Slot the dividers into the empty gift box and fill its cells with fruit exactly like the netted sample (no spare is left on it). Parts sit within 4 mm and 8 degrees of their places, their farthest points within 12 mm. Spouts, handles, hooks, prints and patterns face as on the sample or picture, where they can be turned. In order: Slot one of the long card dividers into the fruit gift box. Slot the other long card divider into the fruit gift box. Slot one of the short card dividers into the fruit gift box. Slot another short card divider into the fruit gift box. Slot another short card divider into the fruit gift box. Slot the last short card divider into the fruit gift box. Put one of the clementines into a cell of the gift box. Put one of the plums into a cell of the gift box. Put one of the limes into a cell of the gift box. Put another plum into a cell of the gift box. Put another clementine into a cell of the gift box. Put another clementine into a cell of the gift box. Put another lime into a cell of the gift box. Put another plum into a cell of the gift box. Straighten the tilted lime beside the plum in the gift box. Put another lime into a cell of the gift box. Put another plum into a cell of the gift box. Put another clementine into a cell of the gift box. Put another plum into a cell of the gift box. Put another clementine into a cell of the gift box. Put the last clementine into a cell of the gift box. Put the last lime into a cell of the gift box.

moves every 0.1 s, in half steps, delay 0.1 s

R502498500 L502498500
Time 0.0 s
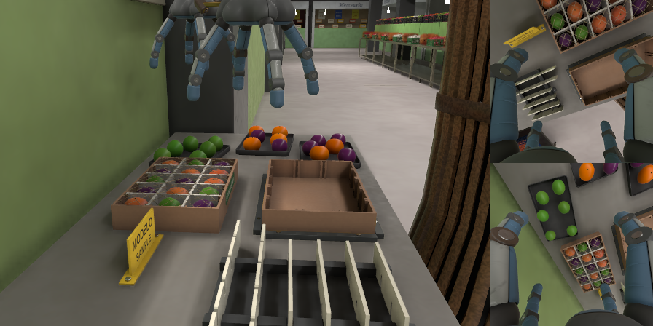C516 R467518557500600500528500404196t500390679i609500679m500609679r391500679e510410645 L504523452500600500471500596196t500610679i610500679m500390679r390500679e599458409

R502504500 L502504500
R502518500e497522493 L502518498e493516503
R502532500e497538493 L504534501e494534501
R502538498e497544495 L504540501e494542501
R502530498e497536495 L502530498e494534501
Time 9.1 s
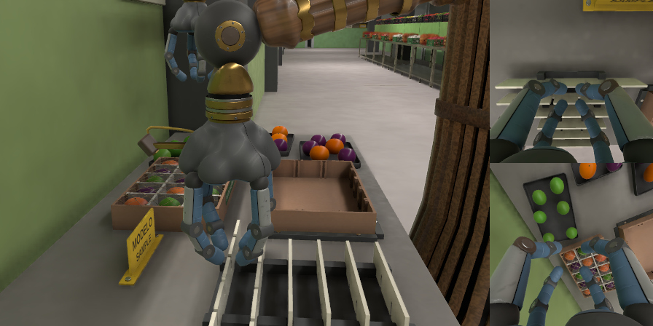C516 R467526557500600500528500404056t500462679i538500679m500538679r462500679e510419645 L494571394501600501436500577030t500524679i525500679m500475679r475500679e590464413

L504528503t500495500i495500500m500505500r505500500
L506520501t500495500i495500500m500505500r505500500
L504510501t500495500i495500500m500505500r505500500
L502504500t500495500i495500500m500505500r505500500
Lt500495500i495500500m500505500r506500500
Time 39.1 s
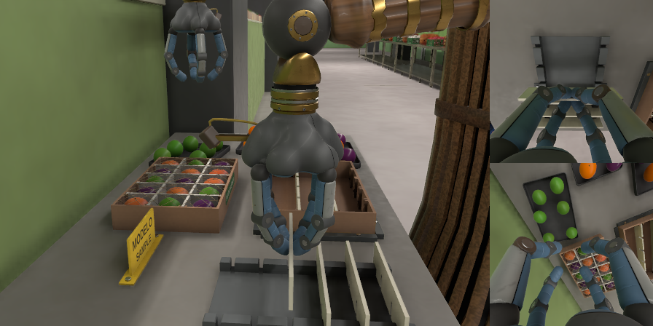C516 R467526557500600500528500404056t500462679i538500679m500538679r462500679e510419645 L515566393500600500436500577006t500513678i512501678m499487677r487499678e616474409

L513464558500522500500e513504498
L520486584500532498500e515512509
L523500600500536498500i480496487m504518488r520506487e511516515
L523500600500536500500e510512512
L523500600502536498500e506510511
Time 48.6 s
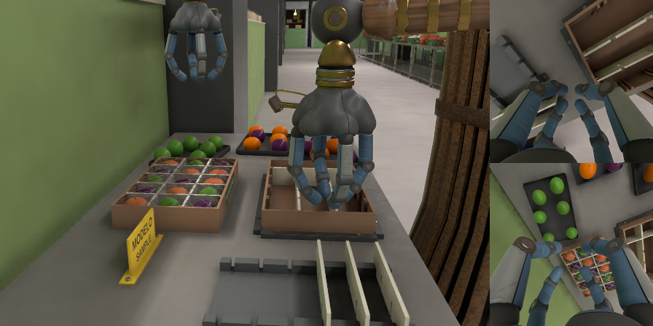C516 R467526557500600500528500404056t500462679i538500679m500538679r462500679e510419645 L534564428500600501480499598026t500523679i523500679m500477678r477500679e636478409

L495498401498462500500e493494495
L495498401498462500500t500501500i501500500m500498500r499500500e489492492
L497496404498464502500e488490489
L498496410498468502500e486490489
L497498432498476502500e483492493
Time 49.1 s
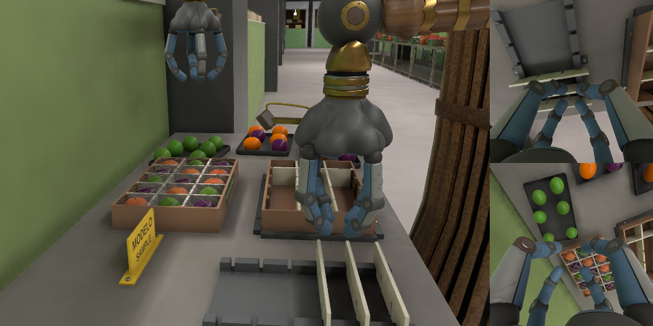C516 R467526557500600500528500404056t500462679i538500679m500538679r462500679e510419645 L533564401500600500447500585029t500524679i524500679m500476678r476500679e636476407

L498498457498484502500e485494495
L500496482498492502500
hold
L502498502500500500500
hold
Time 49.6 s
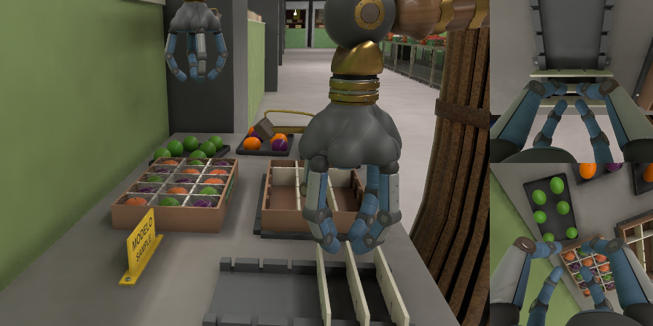C516 R467526556500600500528500404056t500462679i538500679m500538679r462500679e510419645 L532564390500600500436500577030t500525679i524500679m500475678r476500679e635475406

hold
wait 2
L504496503
hold
hold
L502498502
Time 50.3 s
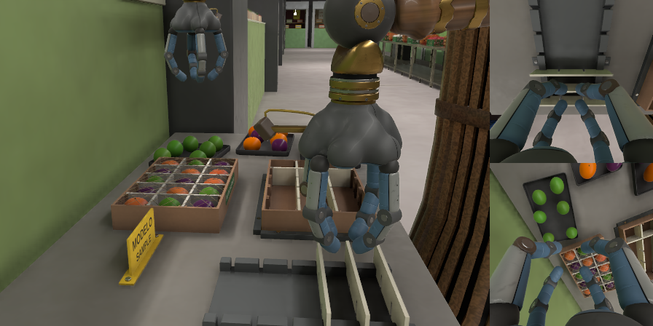C516 R467526557500600500528500404056t500462679i538500679m500538679r462500679e510419645 L533564390500600500436500577030t500525679i524500679m500475678r476500679e635475406

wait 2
L495506503
L487516504
L475532505
L468542506
L478544506
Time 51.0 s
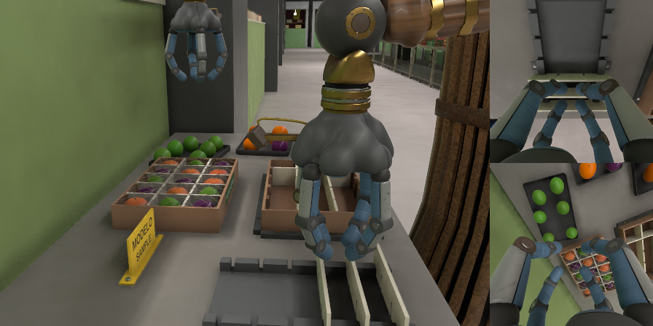C516 R467526557500600500528500404056t500462679i538500679m500538679r462500679e510419645 L529568391500600500436500577030t500525679i524500679m500475678r476500679e630476407

L491538502t500497500i497500500m500502500r503500500e474500507
L500526502t500495500i495500500m500504500r505500500
L502516500i495500500r505500500
L504510501t500495500i494500500m500504500r506500500
Lt500495500i494500500m500504500r506500500
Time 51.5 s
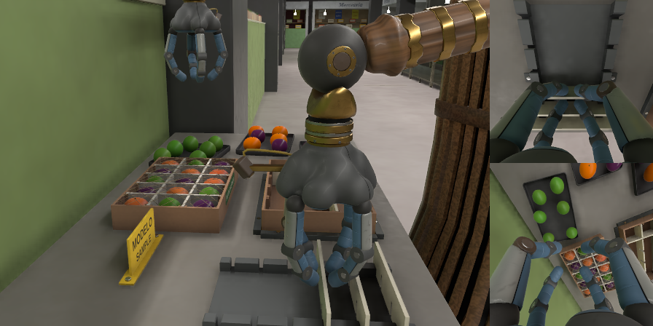C516 R467526557500600500528500404056t500462679i538500679m500538679r462500679e510419645 L526577391500600500436500577023t500521679i521500679m500478679r479500679e625476409

L502500502t500495500i494500499m500504500r506500499
Lt500495500i494500499m500505500r506500499
Lt500499500i496500499m500505500r501500499
Lt500501500i499500500m500505500
L502500500t500496498i495500497m500504498r506501497
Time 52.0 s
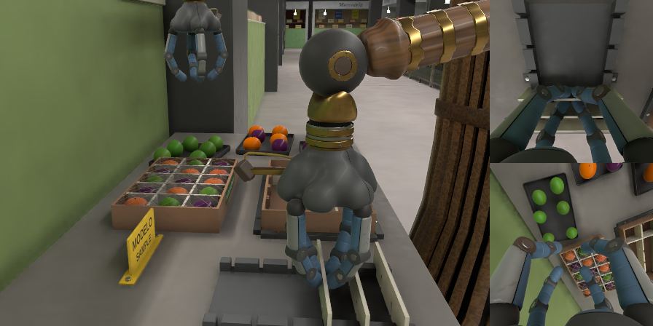C516 R467526557500600500528500404056t500462679i538500679m500538679r462500679e510419645 L526578391500600500436500577012t500515679i514500680m500483679r485499680e625477409

Lt500490495i487499493m500511493r514501493
Lt500484492i480499488m501518489r522501488
L502496500t500485491i478499486m501519487r523501486
L502490500r522502487
L502480500r521503487
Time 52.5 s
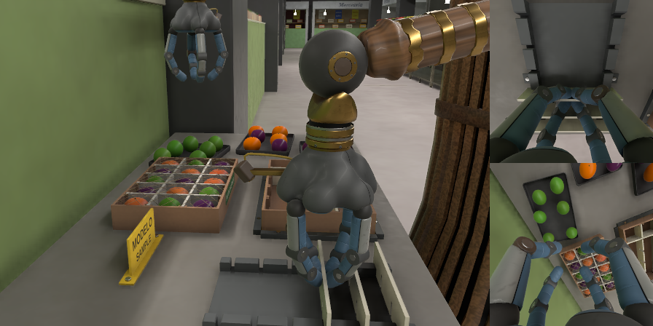C516 R467526557500600500528500404056t500462679i538500679m500538679r462500679e510419645 L526578391500600500436500577007t500512678i512501678m499486678r487498678e625477410

L502466500i480499487m502518489
L504458501
L504470503
L502488502
hold
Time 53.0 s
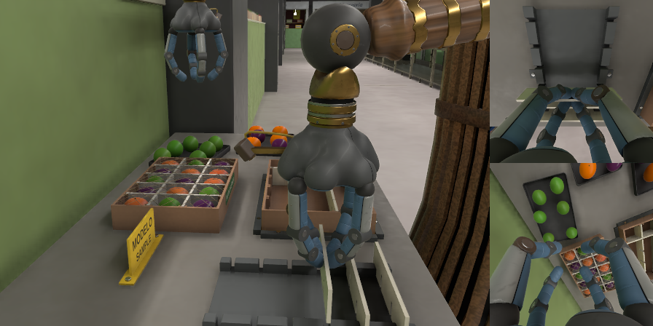C516 R467526557500600500528500404056t500462679i538500679m500538679r462500679e510419645 L526571391500600500436500577006t500512678i512501678m499486677r487498678e627476408

hold
L502484502r521504487e494490491
L504468503e499488485
L504452511500504500500e503488486
L505446524500510500500e506490489
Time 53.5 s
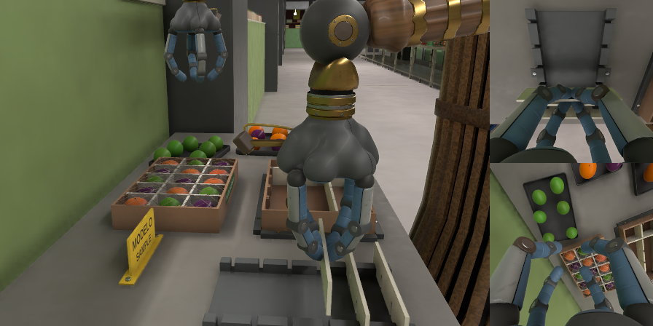C516 R467526556500600500528500404056t500462679i538500679m500538679r462500679e510419645 L526567391500600500436500577006t500512678i512501678m499486677r487498678e628475407

L508460551500522500500i480498487m503518489r521505487e507496495
L511484576500532498500e505504503
L511498586500536498500e501508506
L511500586500536500500e499506506
L511500586500536500500e497502504
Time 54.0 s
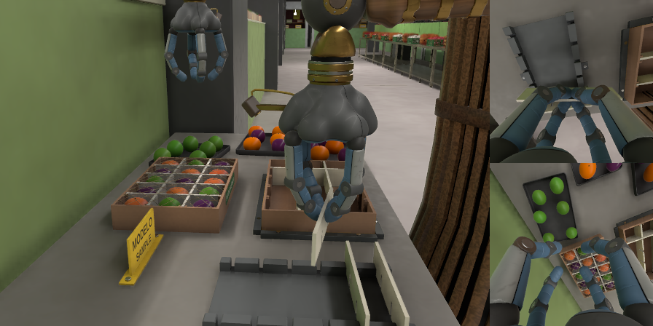C516 R467526557500600500528500404056t500462679i538500679m500538679r462500679e510419645 L528560406500600500455500589006t500512678i512501678m499486677r487498678e632475406

L511498586502536498500r521506486e491502502
L512498584502536498500e489502504
L512498584500536500500e487500504
L511500586500536500500e483498503
L513500586502536498500e479500504
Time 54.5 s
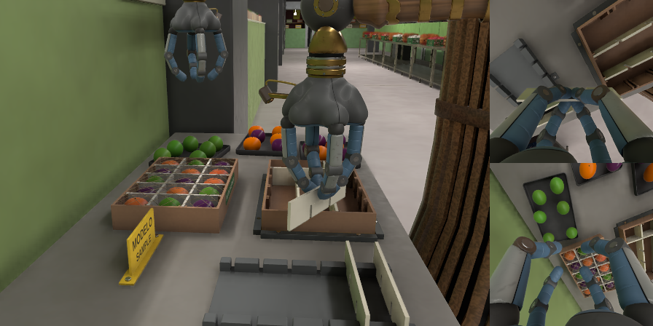C516 R467526557500600500528500404056t500462679i538500679m500538679r462500679e510419645 L530560429500600499487501599006t500512678i512501678m499486677r487499678e632476407

L512498584502536498500e475500503
L512498584500536500500i480497487m504517489r521507486e473500505
L512500584500536500500e468500506
L513498586502536500500e466500507
L513498586502536498500e463500511
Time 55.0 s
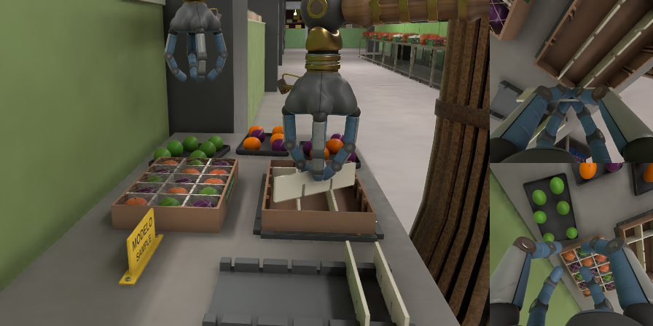C516 R467526557500600500528500404056t500462679i538500679m500538679r462500679e510419645 L533560452500600499522501598006t500512678i512501678m499486677r487499678e626476408

L512498584502536498500e459500512
L512500584502536500500e456502516
L512500584500536500500e456502518
L512498584500536500500t499486492r521508487e453502521
L512498584502536500500e451502523
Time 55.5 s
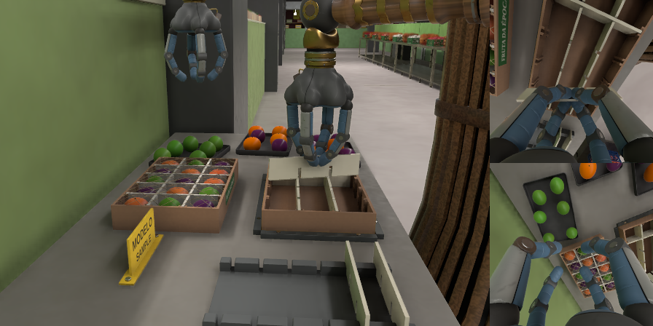C516 R467526557500600500528500404056t500462679i538500679m500538679r462500679e510419645 L535560476500600500554500584006t500512678i512501678m499486677r487499678e616476411

L512502582502534500500e452502527
L512508574500532500500
L509518549500522500500
L505526524502510500500
L505518507t499486491m505517490r521509486
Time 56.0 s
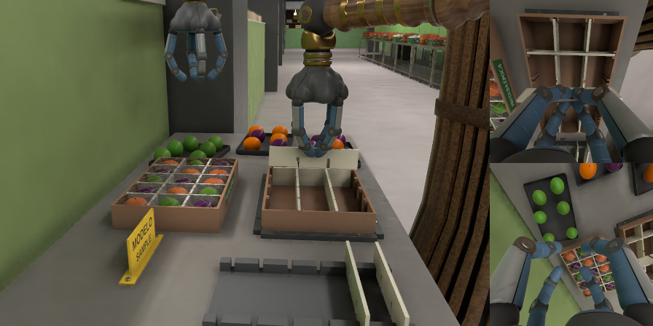C516 R467526557500600500528500404056t500462679i538500679m500538679r462500679e510419645 L538562495501600499576500565006t500512678i512501678m499486677r487499678e605477418

hold
L503500496500500502500
hold
hold
hold
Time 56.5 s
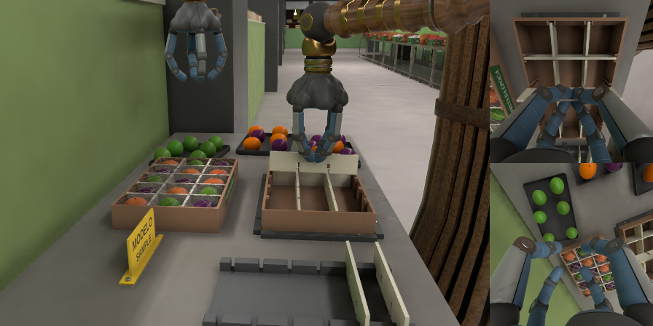C516 R467526557500600500528500404056t500462679i538500679m500538679r462500679e510419645 L538565497500600500577500564006t500512678i512501678m499486677r487499678e605477419

hold
hold
L503498496
hold
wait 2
L500502500499500496500t499486491i480496487m506516490r521510486
